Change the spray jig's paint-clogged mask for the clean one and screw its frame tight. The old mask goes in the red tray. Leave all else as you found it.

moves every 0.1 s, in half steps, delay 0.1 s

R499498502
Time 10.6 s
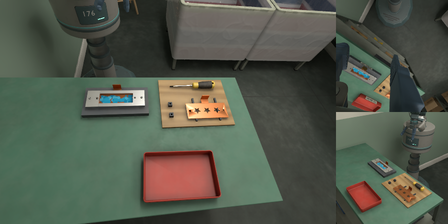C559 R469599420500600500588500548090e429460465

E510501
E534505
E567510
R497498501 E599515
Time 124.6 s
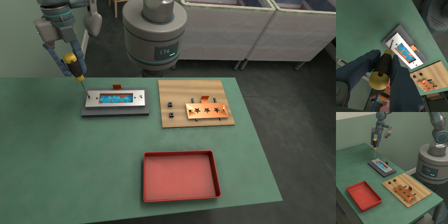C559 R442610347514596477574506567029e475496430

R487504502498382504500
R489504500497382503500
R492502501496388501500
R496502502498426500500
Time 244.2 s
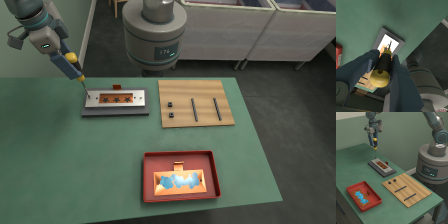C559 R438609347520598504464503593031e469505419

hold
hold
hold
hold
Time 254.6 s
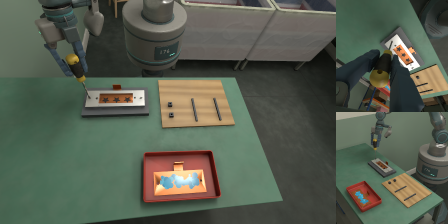C559 R444610346505598480583507556031e477496430

R508502490501600494500
R506502489500598494500
R504502486499598496500
R499502486498600496500
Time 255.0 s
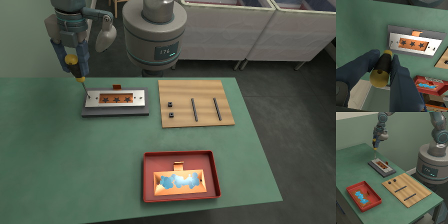C559 R445610344491598481599506484031e482495430

R497502486497602497500
R492502486497606497500
R489502488496610498500
R486500492494612500500
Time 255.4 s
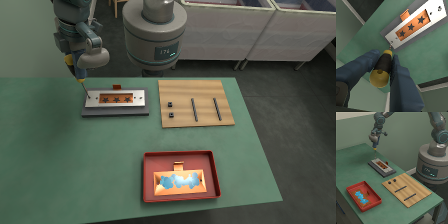C559 R443610341480598493559507419031e483498424

R482500494495616501500
R482500498495618503500
R480500502496616504500
R481500506496616502500
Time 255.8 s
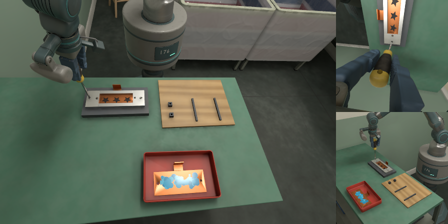C559 R440610340482598511476507403031e481504414

R482500510495616504500
R488500515497616507500
R493500515499612507500
R498500511500572504500
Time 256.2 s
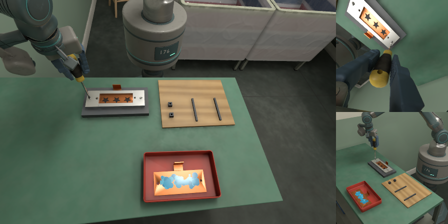C559 R437610342496598521410506456031e474510409

R500500506500526504500
hold
R500500502500500502500
hold
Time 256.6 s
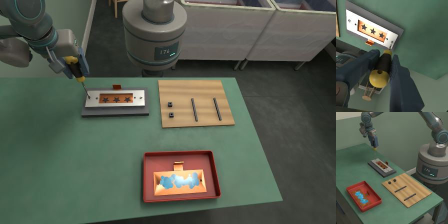C559 R437610342500598521403505477031e473510409

hold
hold
hold
hold
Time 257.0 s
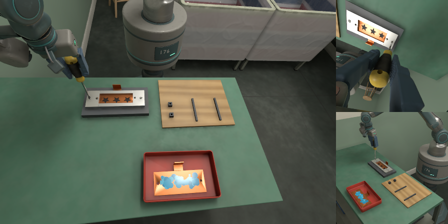C559 R437610342500598522403505477031e472511409

hold
hold
hold
hold
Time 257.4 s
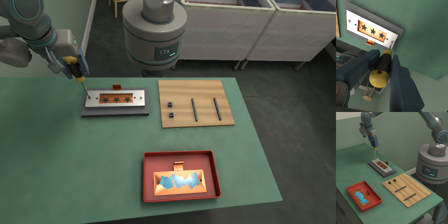C559 R437610342500598522403505477031e472511409

hold
R499500504
hold
hold
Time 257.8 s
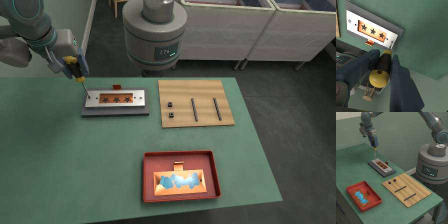C559 R437610342501598521403505477031e472511409

hold
R500494502
R501488502500490500500
R507486498500450500500
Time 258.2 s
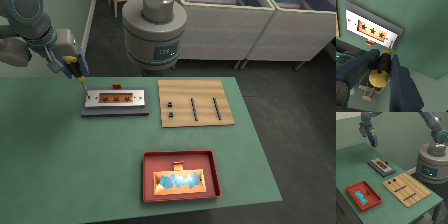C559 R437610342500598522403506477031e472511409

R514492493500408500500
R516496494500386500500
R514496497498384499500
R513496502499384499500
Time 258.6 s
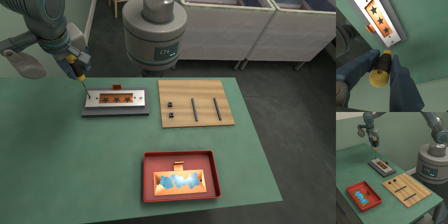C559 R440609340486598517440506420031e477508411

R514494504499384498500
R514496506499384498500
R515496509500384498500
R513496512500386500500
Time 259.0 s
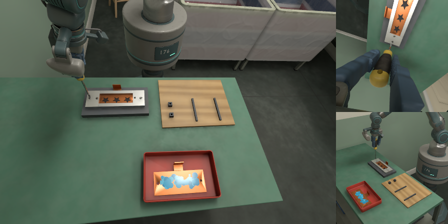C559 R442609341479598500523505403031e483501419

R508496514500390500500
R506498513501394498500
R503496514501400499500
R502496513502402499500
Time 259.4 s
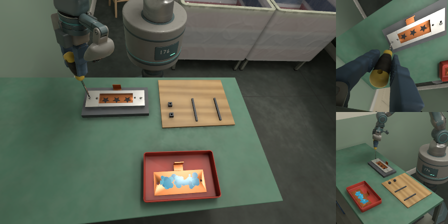C559 R444609343485598485587505450031e483495428

R500496515500402500500
R497498515500402500500
R497498514500400500500
R495496511500398498500
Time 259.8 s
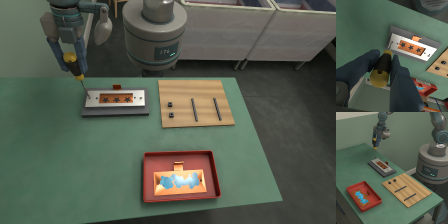C559 R444608346499598479598506521031e481494432

R491496510501392498500
R488496509500386500500
R489498506500384500500
R488498504500384500500
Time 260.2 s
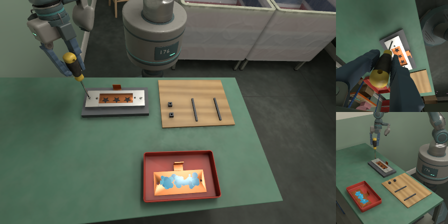C559 R441608347515598485551505586031e475497428

R488498503498382501500
R488496502498386498500
R492496502500424500500
R498500501500470500500
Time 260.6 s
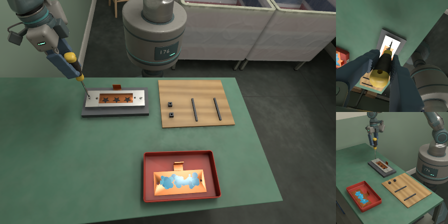C559 R439608347522598501470505595031e469503421

R502504505
R500506504
R501504503
hold
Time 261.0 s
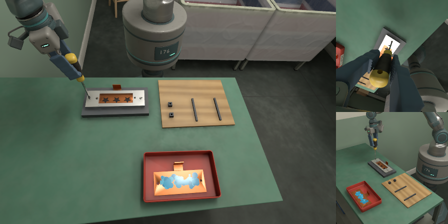C559 R438609347521598502465506593031e469504419

hold
hold
hold
hold
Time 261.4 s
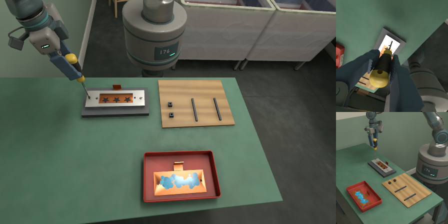C559 R438610347521598502465506593031e469505419

hold
hold
hold
hold
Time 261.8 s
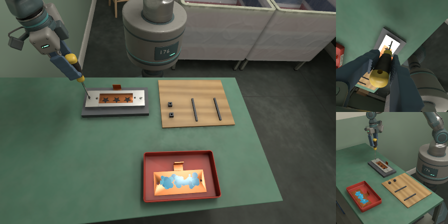C559 R438610347521598502465506593031e469505419

hold
hold
hold
hold
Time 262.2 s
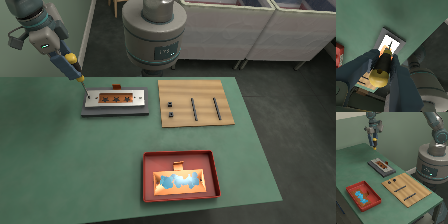C559 R438610347521598502465506593031e469505419

hold
hold
R510500508500548500500
R517502513500596500500
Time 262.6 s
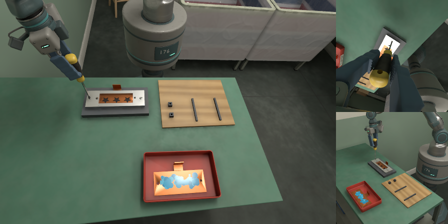C559 R439610347521598501469506595031e469505419

R520502511500616500500
R520502504504618498500
R520502496505618497500
R519502494505616496500
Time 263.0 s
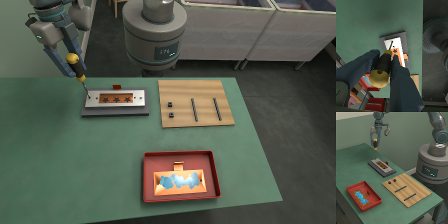C559 R442610348513598483552508585031e474498428

R514502492504610495500
R512502492502604494500
R509502489500600496500
R506502487499598496500
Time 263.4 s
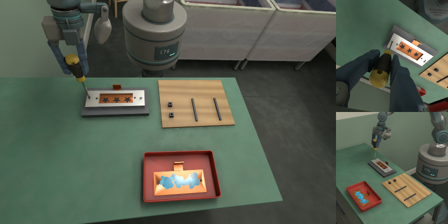C559 R444610345497598479597508521031e480495431

R504502486499598496500
R499502488498598496500
R497502488497598497500
R492502488497604497500
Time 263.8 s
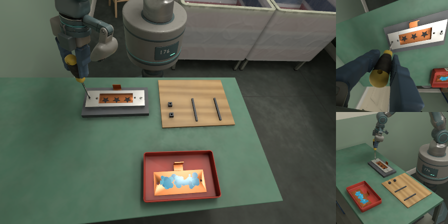C559 R444610342483598486586508450031e483496427

R489502488497608499500
R484502490497612500500
R483502494494616501500
R481500499495618502500
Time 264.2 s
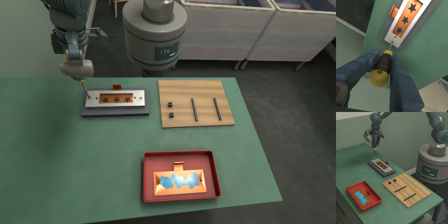C559 R442610340479598503522508403031e483501418

R482500502496618503500
R480500506496618504500
R482500510497616505500
R488500514497616506500
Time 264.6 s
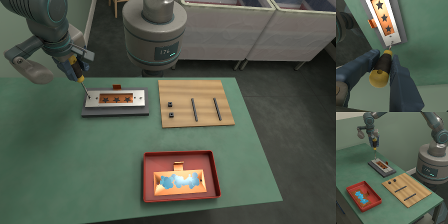C559 R438610340489598519439508421031e478508410

R492500515497614506500
R497500512499578504500
R500500506500532504500
hold
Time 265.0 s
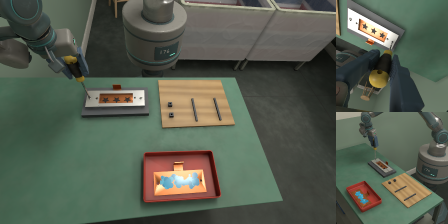C559 R437610342502598522403507476031e472511409

hold
hold
hold
hold
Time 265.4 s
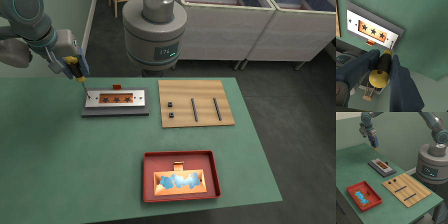C559 R437610342501598522403506477031e472511409

hold
hold
hold
hold
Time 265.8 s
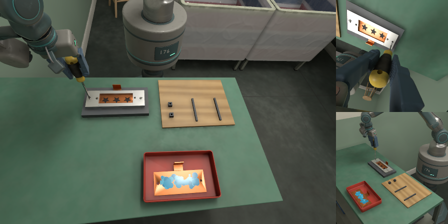C559 R437610342501598522403506477031e472511409

hold
hold
hold
hold
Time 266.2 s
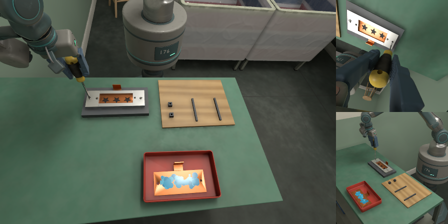C559 R437610342501598522403506477031e472511409

hold
R499494504500500500500
R500488502500492500500
R507486498500450500500
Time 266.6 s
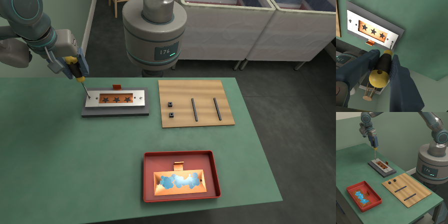C559 R437610342501598522403507477031e472511409

R514490493500406500500
R516496494500388500500
R512496496498384499500
R513496502499384499500
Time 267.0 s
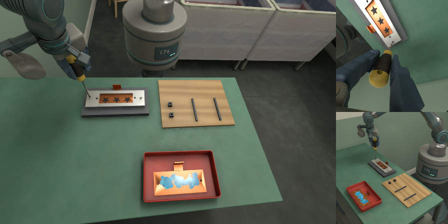C559 R440609341487598518440507421031e477508410

R514496504499384498500
R514496506499384498500
R513496509500384498500
R511496512500386500500
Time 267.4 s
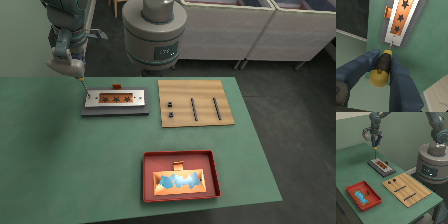C559 R442609341478598501523506403031e482501418

R510496512500390500500
R508496514501394498500
R503496514501400499500
R502498513502402499500
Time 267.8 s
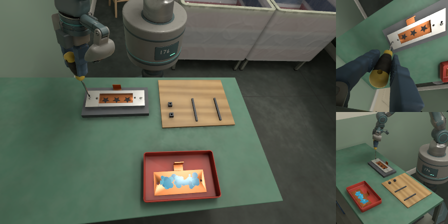C559 R444609343484598485587506450031e484495428

R499498513500402500500
R497496513500402500500
R497496514500400500500
R494498513500398498500
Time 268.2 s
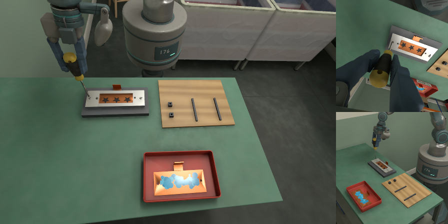C559 R443609346498598478598507521031e481494431

R491496510501394498500
R489496508500388500500
R489498506499384502500
R486496505497382500500
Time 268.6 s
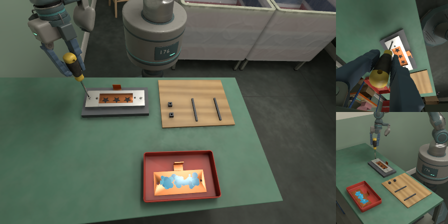C559 R441609347514598484552506585031e475497429

R488496503499382498500
R488498502500386500500
R494500502500424500500
R500500502500470500500
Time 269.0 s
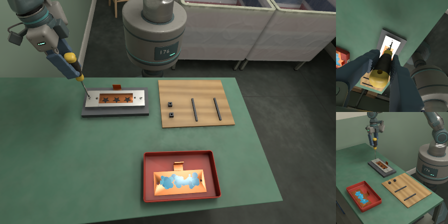C559 R439609347522598501471506595031e469503421

R501502504497494501500
R500506504
hold
hold
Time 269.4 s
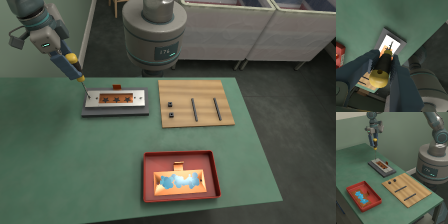C559 R439610347522598500465508593031e469504420

R501500503502500501500
hold
hold
hold
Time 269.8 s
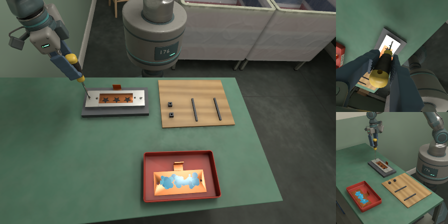C559 R439610347522598501465507593031e469504420

hold
hold
hold
hold
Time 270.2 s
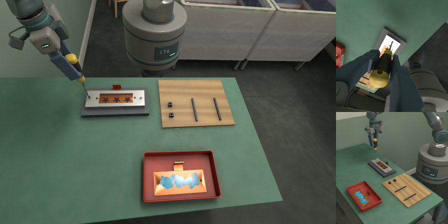C559 R439610347522598501465507593031e469504420

hold
hold
hold
hold
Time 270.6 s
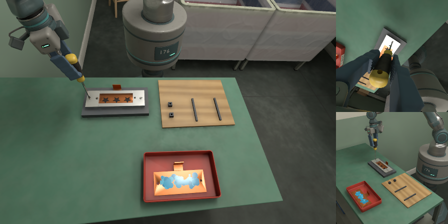C559 R439610347522598501465507593031e469504420

hold
hold
R508500507502548501500
R517502511502598501500
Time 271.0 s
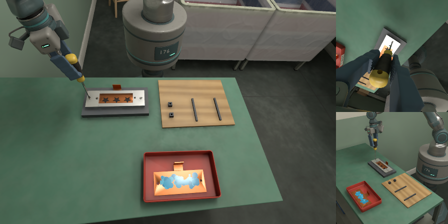C559 R439610347522598500469507595031e469504420

R520502511500616500500
R520502506502616498500
R520502498505614497500
R519502494505612496500
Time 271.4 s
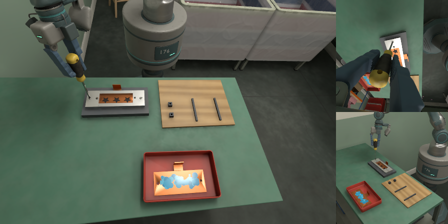C559 R442610348513597482551509585030e474497428

R514502492502606496500
R512502492501600496500
R509502489500598496500
R507502488499598496500
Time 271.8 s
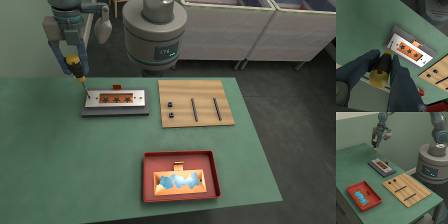C559 R444610345496597478597509524030e480495431

R504502488499598496500
R500502488498598496500
R498502488497598496500
R495502487497602497500
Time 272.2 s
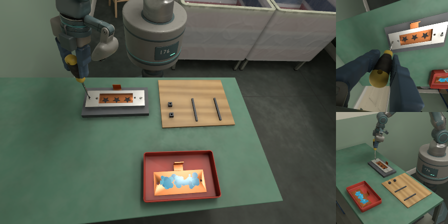C559 R444610342483598486588508453030e483496427

R490502488497610499500
R487502490497616500500
R483502493494618501500
R482502497495616502500
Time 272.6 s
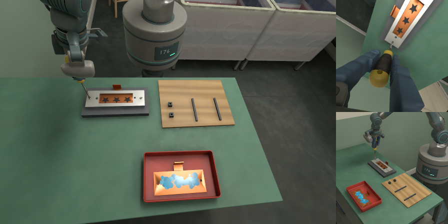C559 R442610340478598504524509403030e483501418

R482500501495616503500
R482500505496618504500
R482500509495618506500
R487500514496616505500
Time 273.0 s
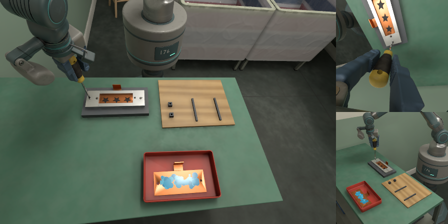C559 R439610340489597519441509420030e478508410

R492500515497614505500
R496500512499582504500
R499500506500536504500
hold
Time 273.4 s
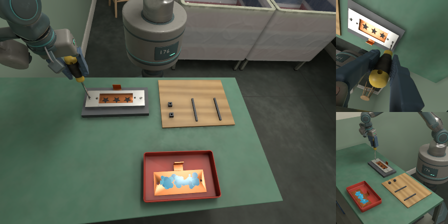C559 R437610342503598521403508476030e472511409

hold
hold
hold
hold
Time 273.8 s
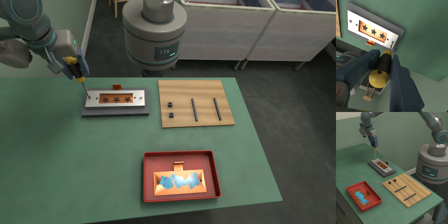C559 R437610342502598522403507477030e472511409

hold
hold
hold
hold
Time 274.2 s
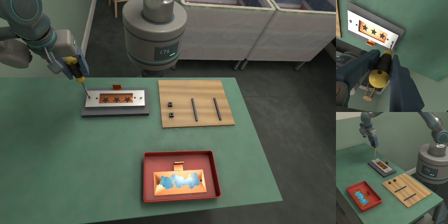C559 R437610342502598522403507477030e472511409

hold
hold
hold
hold
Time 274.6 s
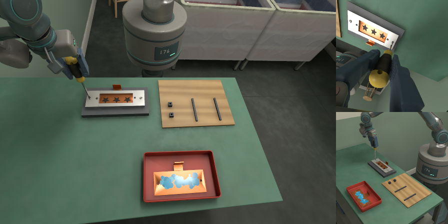C559 R437610342502598522403507477030e472511409

hold
R499494504500500500500
R501488502500492500500
R507486498500450500500
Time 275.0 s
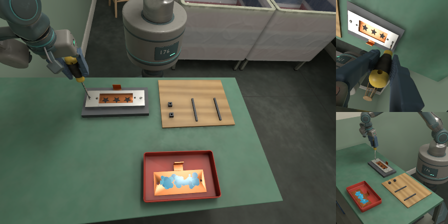C559 R437610342503598522403508477030e472511409

R514490493500406500500
R516496494500386500500
R514496497498384499500
R513496502499384499500
